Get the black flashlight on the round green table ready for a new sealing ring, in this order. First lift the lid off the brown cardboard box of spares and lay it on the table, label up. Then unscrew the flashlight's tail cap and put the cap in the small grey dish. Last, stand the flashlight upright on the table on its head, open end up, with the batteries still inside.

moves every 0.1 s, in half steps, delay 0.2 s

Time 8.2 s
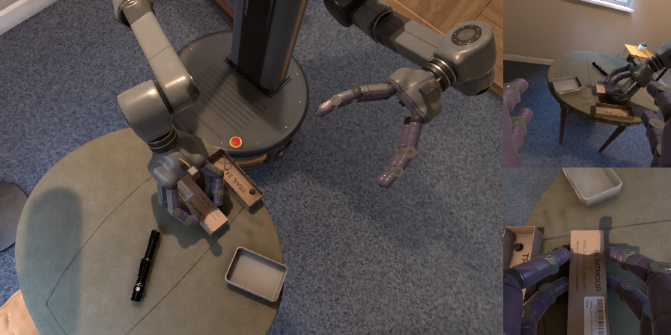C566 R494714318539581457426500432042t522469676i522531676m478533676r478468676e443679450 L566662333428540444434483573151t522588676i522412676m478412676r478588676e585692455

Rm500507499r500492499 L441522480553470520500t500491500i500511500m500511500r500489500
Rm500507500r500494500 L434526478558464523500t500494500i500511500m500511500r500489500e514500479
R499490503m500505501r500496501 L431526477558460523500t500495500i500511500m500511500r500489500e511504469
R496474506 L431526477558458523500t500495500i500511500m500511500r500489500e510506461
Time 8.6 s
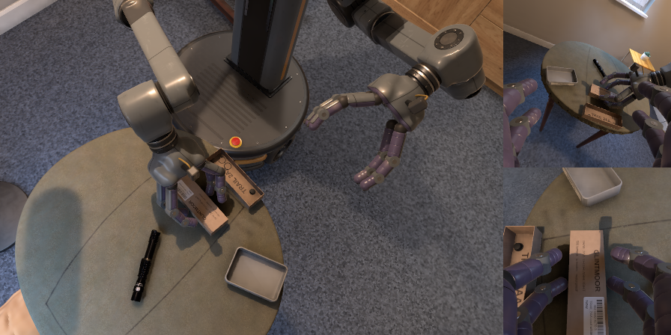C566 R494714318539581457426500432065t522457676i522542676m478539675r478460675e443679450 L555667329432549446427452549127t522574676i522427676m478427676r478573676e588692452

R490460508 L433528476558456523500t500493500i500511500m500511500r500489500e507508451
R485450511501500496500 L431526477556454522500t500492500i500511500m500511500r500489500e498512444
R482442515499498492500 L431526477555452520500t500491500i500512500m500512500r500488500e490514438
R474448517499494485500 L430526475552450518500t500491500i500512500m500512500r500488500e482516432
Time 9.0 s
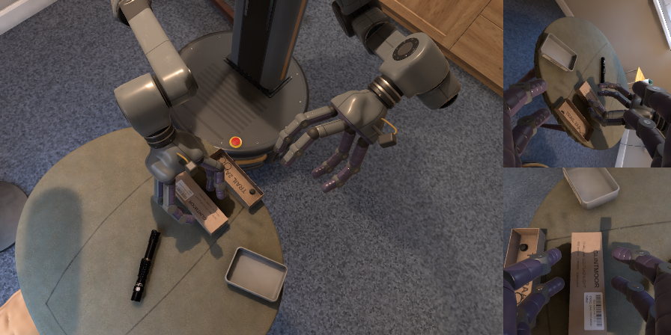C566 R493709319539581457426500432066t522457676i522542676m478543676r478457676e442679450 L542672325438560449429430504109t522567676i522439676m478439676r478561676e590693445

R465464516500492475500 L429528475552448518500t500491500i500512500m500512500r500488500e470518430
R461474515499490466500 L427528476552444518500t500491500i500512500m500512500r500488500e457518428
R459480516499488465500 L425528472552438518500t500491500i500512500m500512500r500488500e442518427
R459484516498486463500 L423530471552434518500t500489500i500511500m500511500r500489500e430518428
